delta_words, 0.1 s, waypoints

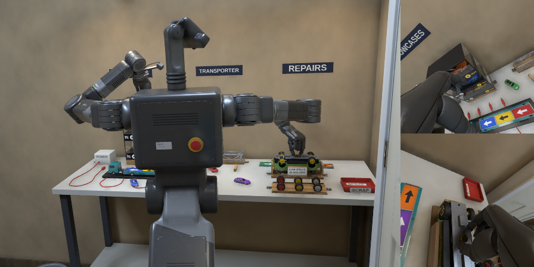R 416 565 1674, 0 100 0, 76 0 -65, 6, tips 15 32 124, 15 62 126, 6 44 75, -10 40 66, -21 39 60. L -258 304 1730, 0 100 0, -5 0 -100, 96, tips 15 12 123, 21 -106 124, 4 -106 125, -13 -107 122, -28 -104 102. Base. Camera 669, -1 26 97, 100 5 0

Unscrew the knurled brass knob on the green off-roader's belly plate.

R down 1 ccw 9 close 6t500506498i501491497m500500499r500500498l500500498 L right 1 tipaway 0 B500500500
